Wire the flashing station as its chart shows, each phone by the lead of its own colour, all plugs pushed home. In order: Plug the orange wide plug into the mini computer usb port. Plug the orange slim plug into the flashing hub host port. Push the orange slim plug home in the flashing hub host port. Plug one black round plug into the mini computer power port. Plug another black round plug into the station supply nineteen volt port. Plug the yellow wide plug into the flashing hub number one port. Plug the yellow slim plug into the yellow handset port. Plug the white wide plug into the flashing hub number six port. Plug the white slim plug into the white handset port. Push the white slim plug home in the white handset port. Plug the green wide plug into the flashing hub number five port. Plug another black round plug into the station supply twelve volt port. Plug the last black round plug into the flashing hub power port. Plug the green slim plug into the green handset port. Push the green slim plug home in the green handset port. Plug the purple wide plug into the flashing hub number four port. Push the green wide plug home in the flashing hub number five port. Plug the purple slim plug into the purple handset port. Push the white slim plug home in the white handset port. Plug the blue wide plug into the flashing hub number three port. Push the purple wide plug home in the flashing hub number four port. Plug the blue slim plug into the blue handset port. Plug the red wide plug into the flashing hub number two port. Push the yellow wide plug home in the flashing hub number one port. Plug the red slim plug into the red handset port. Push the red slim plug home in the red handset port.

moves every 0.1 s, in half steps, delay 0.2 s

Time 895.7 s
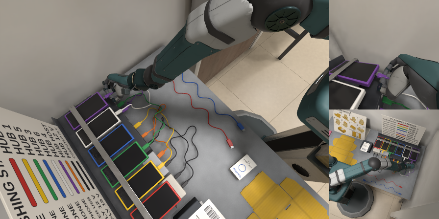C571 R436654310443569455438500578001t518535606i519558608m507545563e537550306

Rt503516491i503485491
Rt503518490i500483489
Rt503519489i500482488
Rt504519489i503483489
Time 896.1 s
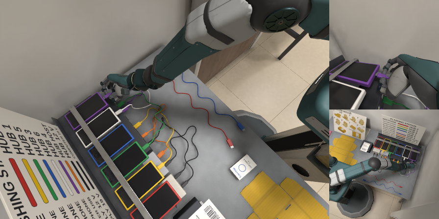C571 R435654310443569455438500578001t518536606i521558608m507545563e537550306

R497500499500500500500
hold
hold
hold
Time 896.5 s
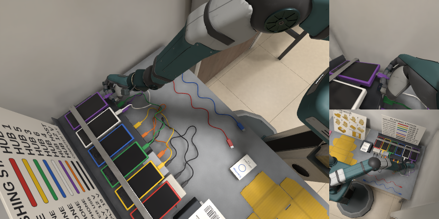C571 R435654309443569455438500578001t518536606i519558608m507545563e537550305

hold
R497498499
hold
R497496499
R496494497
hold
R496494497
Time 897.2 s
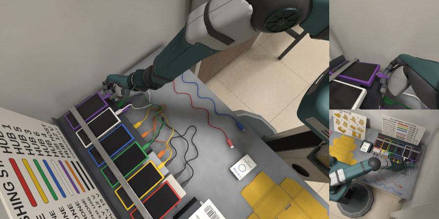C571 R435654309444569455438500578001t518536606i519558608m507545563e537550305

R496492497
hold
hold
hold
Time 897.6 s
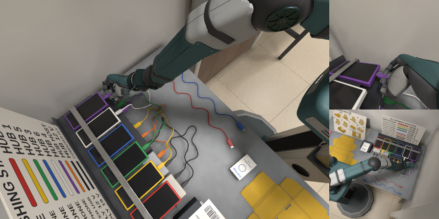C571 R435653309444569454438501578001t518536606i519558608m507545563e537549305

hold
hold
hold
hold
hold
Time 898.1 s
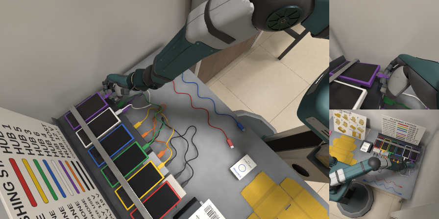C571 R435653309444569454438500578000t518536606i519558608m507545563e537549305

hold
hold
hold
hold
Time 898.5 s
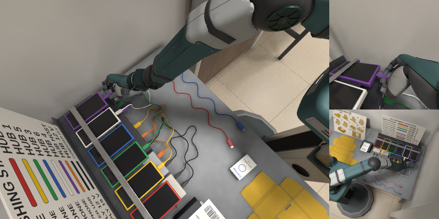C571 R435653309444569454438500578000t518537606i519558608m507545563e537549305

R495496498
R495494498
hold
R495492496
hold
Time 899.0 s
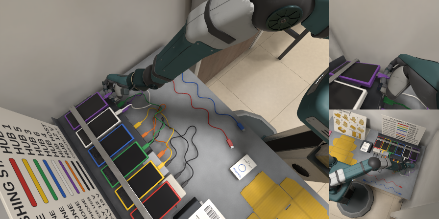C571 R435653309444569454438501578000t517537606i519558608m507545563e537549305

R495494496t505517490
Rt503518489i504482488
R495496496
hold
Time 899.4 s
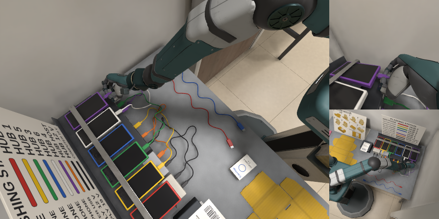C571 R435652309444569454438501578000t518537606i519558608m507545563e538548305

hold
hold
hold
hold
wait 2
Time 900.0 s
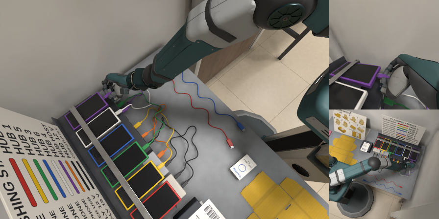C571 R435652309444569454438501578000t517536606i518558608m507545563e538548305

R494498494
hold
R496498493501498502500
R496498493
R495498491
hold
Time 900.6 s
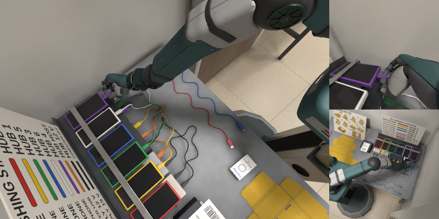C571 R435652309443569454437500578000t517537606i518558608m507545563e538548305

R495498491
R495498491
hold
hold
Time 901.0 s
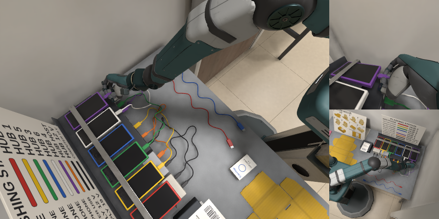C571 R435652309443569454437500578000t517537606i518559608m507545563e538548305

hold
hold
R493498492
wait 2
R494498489
R494498489502498499500
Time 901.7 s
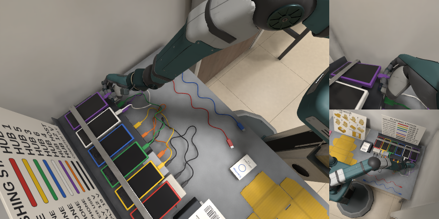C571 R435652309443569454437500578000t517537606i518559608m507545563e538548305

R493498488
hold
R492498489
R492500489
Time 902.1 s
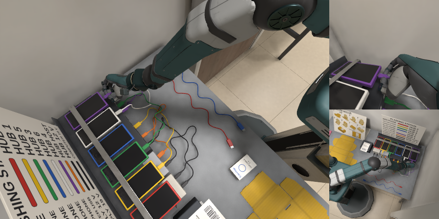C571 R435652309444569454437500578000t517537605i518559608m507545563e538548305

hold
R493498488
hold
hold
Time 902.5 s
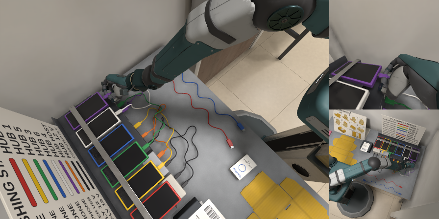C571 R435652308444569454437501578000t516537605i518559609m507545563e537549305

hold
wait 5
R493496492
hold
R495494491
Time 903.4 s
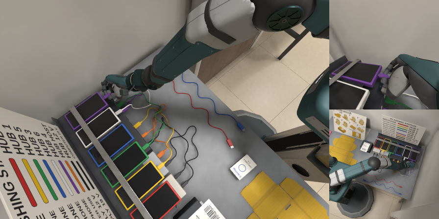C571 R435652308444569454437501578000t516537605i518559609m507545563e537549305

R494494489
hold
R493496488501498502500
R492496486
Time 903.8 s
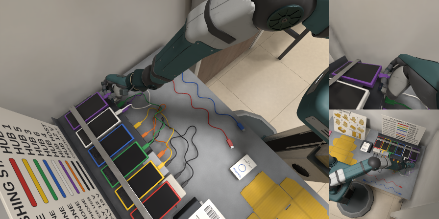C571 R435652308444569454437501578000t516537605i518559609m507545563e537548305

hold
hold
hold
R492496489
hold
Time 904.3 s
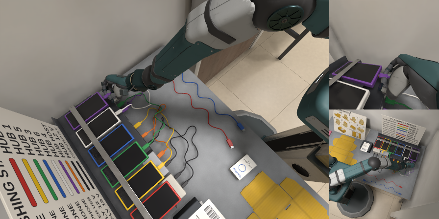C571 R435652308444569454437501578000t516538605i518560609m507545563e537549305

hold
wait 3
R493498488
hold
R493500488
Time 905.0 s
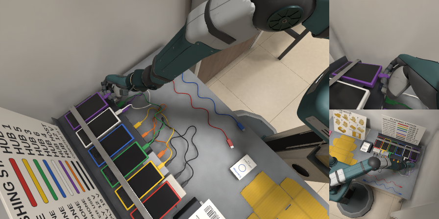C571 R435652308444569454437501578000t516538605i518560609m507545563e537549305

R494502489
R495502491
hold
hold
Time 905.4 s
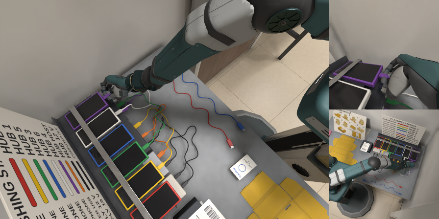C571 R434652307444568454437500578000t516538605i518560609m507545563e537549304

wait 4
R495502491502498499500
R494502489
hold
R493502488
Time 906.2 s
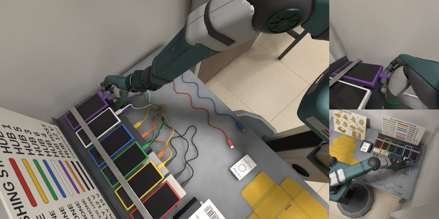C571 R434653307444568454437500577000t516537605i518560609m507545563e537549304

hold
hold
hold
hold
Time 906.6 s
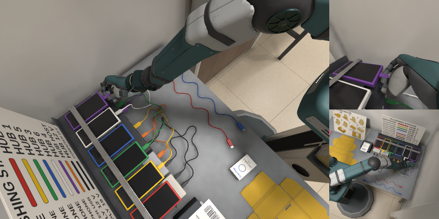C571 R434653307444569454437500577000t516538605i518560609m507545563e537549304

R495502487
hold
R494502489
hold
hold
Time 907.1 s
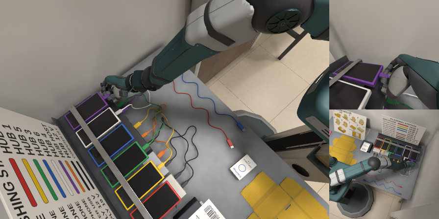C571 R434653307444569454437500577000t516538605i518560609m507545563e537550304

hold
R492500490
hold
hold
R492500490
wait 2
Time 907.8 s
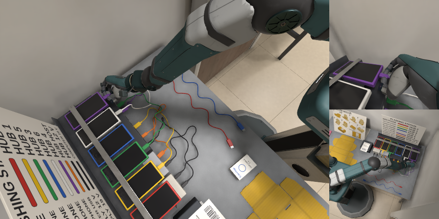C571 R434653307444569454437500577000t516538605i518560609m507545563e537550304

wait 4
R494498494
R495498496
R497498499
R498498501500500500500
R500498500
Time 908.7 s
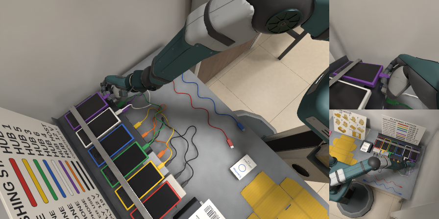C571 R434653307444569454437500577000t516538605i518560609m507545563e537549304

R500498500
R500498500
R499498503
Rt503513493i504483490
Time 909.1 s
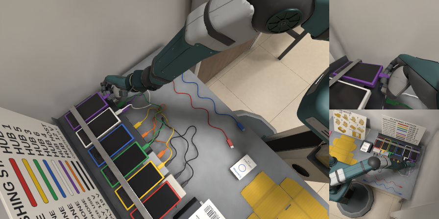C571 R434653308444569454437500578000t517537605i518559609m507545563e537549305

hold
Rt503515491i504482489
R499498498i504483489
Rt502513493i503486491
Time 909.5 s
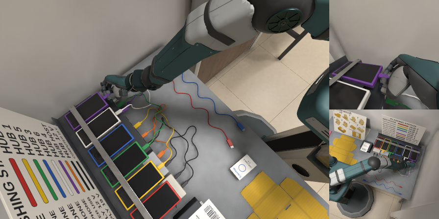C571 R434652308444569454437500578000t517536606i518558609m507545563e537549305

Rt503514492i504485490
Rt503516491i504483489
Rt503518489i504481487
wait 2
R501498502
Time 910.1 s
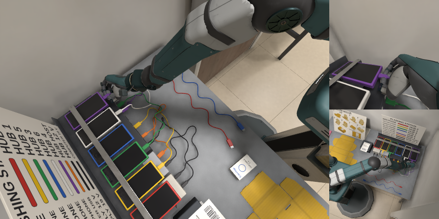C571 R434652308444569454437500578000t517536606i518558609m507545563e537549305

hold
R501498502500500500500
hold
hold
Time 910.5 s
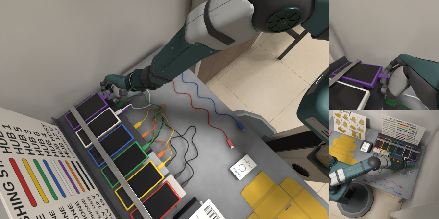C571 R434652308444569454437500578000t517536606i519558609m507545563e537549305

R503498501
hold
hold
hold
hold
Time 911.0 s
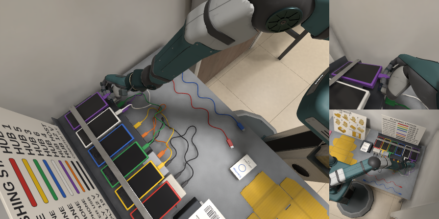C571 R434652308444569454437500578000t517536606i519558609m507545563e537549305

R502500499
hold
R501500497t502513493i502487491m500499503
Rt501502498i500498496m500498507
Rt501494500i499505498m499500508
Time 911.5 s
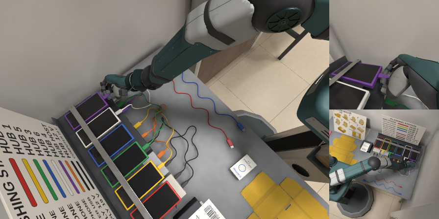C571 R434652308444569454437500578000t517536606i519558609m507545563e537549305

Rt501492501i496507499m499499510
Rt501492502i498507500m499501508
R500502500t500496501i498504500
Rt500499500i499500500m500501505
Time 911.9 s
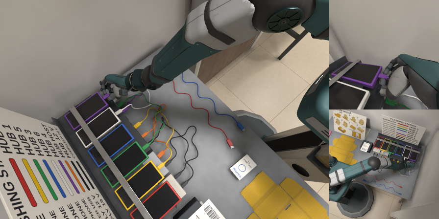C571 R434652308444569454437500578007t518531606i519563607m506543572e537549305

hold
hold
Rm500500501
hold
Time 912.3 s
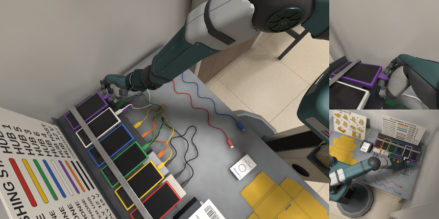C571 R434652308444569454437500578011t518529607i517565608m506544577e537549305

hold
Rm500500499
hold
hold
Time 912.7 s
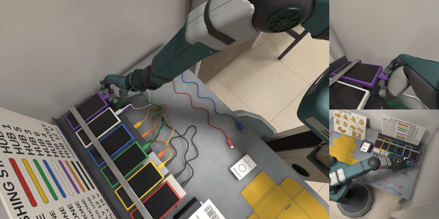C571 R434652308444569454437500578010t518529607i517565608m506544577e537549305

Rm500499499
Rt499502500i500498500
Rt500505500i501495500m500500499
hold
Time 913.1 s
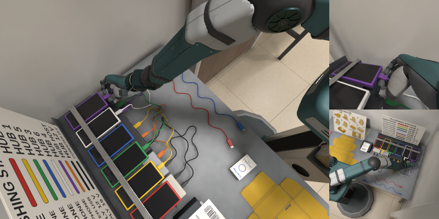C571 R434652308444569454437500578010t518529606i518565608m506544575e537549305

Rt500504500i500495500
R500500500i500495500
Rt500499500i501495500
Rt500498499i500499499
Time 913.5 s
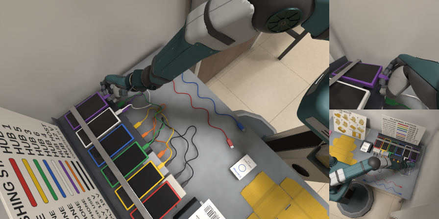C571 R434652308444569454437500578003t518533607i518559608m506544574e537549305

Rt501503497i501496497m500500498
Rt501508496i502492495m500500497
Rt501510495i502490494m500500497
Rm500500497
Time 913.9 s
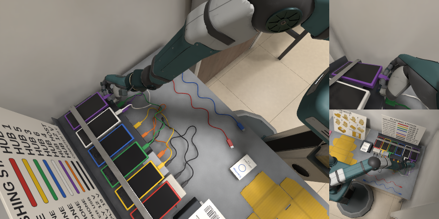C571 R434652308444569454437500578002t518533606i519558607m506544573e537549305

Rt500510496i501489495m500500497
Rt500506498i501492497m500500497
Rt500504499i501494498m500500497
Rt500505498i501494497m500500497
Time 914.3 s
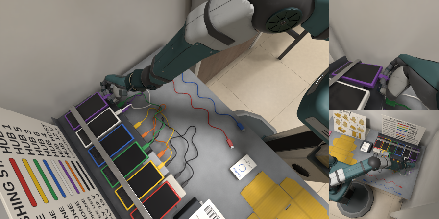C571 R434652308444569454437500578001t518534605i519558607m506544570e537549305

Rt500506497i501493496m500500497
Rt501507496i502492495m500500497
Rt501508496i502490495m500500497
Rt501509495i502489494
Rt501510495m500501498
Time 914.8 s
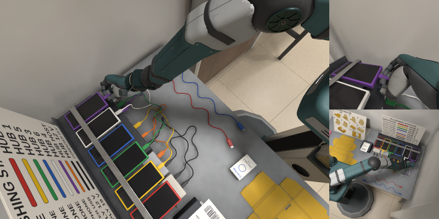C571 R434652308444569454437500578001t518534606i519557608m506544565e537549305

hold
Rt501510495
hold
Ri503488493
R498500501t502516491i504484489
R496500502i502483489
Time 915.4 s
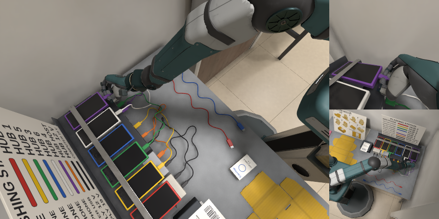C571 R434652308444569454437500578002t518534606i518557608m506545563e537549305

Ri498483488
R497502499
R496502497t503515492
R495502496t503516491
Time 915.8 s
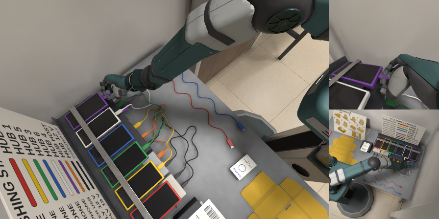C571 R434652308444569454437500578001t517535605i519558609m506545563e537549305

R494502494
R493500492500498500500
R493500492
hold
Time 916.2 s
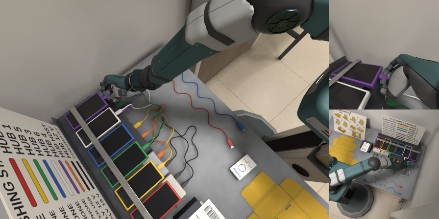C571 R434653308444569454437500578001t517535605i518558608m506545563e537550305

R494500494
R493500492
hold
hold
hold
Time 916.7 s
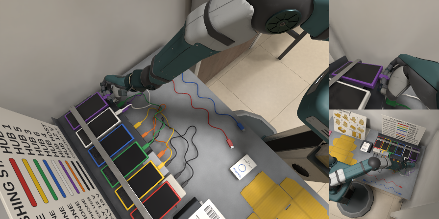C571 R434653308444569454437501577001t517535605i518558608m506545563e537550305

R493498492
R493496492
hold
R494494494t504515493
hold
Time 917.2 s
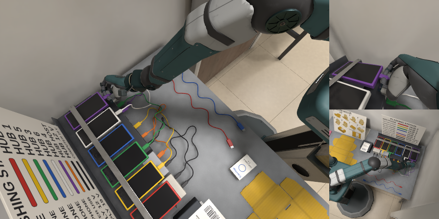C571 R434653308444569454437501577001t516536605i518558609m506545563e537550305

hold
hold
hold
Ri504482487
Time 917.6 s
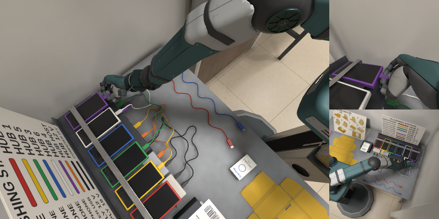C571 R434652308444569454437501577001t517536605i518558609m506545563e537549304

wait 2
R493496492505496497500
R493494492510492492500
R493494492510490490500
R492494490509492491500
R492496490506494494500
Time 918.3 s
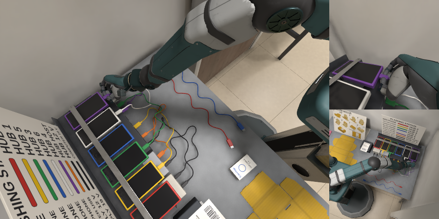C571 R434652308447572455435500576001t517536605i518558608m506545563e537549304

hold
hold
hold
hold
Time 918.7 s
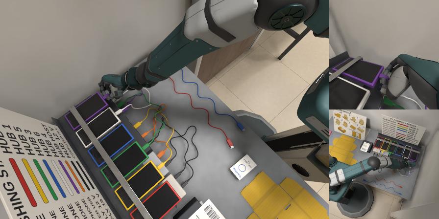C571 R434652308452576456433501574001t517535605i518558608m506545563e538548304

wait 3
R494498489
R493498488
hold
Rt503515491i504482488
hold
hold
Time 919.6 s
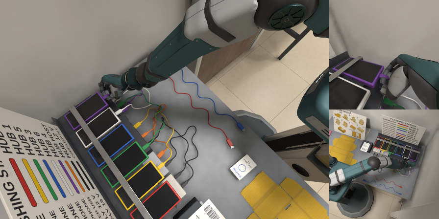C571 R434652308452576456433501574001t517536605i518558608m506545563e538548304

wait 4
R495498491
R496500493
R498500496
R499500498t502512494i503486492
